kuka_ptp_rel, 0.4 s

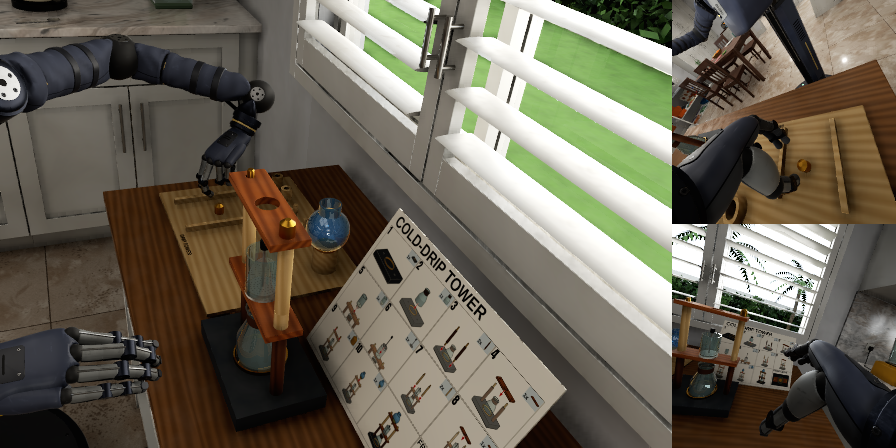R joints 67 66 -61 112 -93 25 -160, 579 -166 1040, 30 61 -73, 77 30 57, 96, tips 15 -12 123, 21 106 124, 4 106 125, -13 107 122, -28 104 102. L joints 34 86 -44 75 121 -101 -123, 344 548 844, 0 0 -100, 34 94 0, 48, tips 15 -15 124, 24 -78 125, 7 -78 126, -10 -40 66, -22 -39 60. Torso joints 613. Base. Camera 916 -548 1562, -21 81 -55, 94 31 10

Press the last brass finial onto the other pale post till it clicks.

R: PTP_REL {A1 0.03, A2 -0.06, A3 -0.01, A4 -0.02, A5 -0.09, A6 0.04, A7 0.08}
L: PTP_REL {A1 -0.91, A2 -0.90, A3 -0.52, A4 -1.03, A5 -0.47, A6 1.11, A7 -1.19}
L: GRIP(36.8)
L: SET_thumb({thumb_x -0.1, thumb_y -6.0, thumb_z 0.0})
L: SET_index({index_x 0.0, index_y 5.0, index_z 0.0})
L: SET_middle({middle_x 0.0, middle_y 6.0, middle_z 0.0})
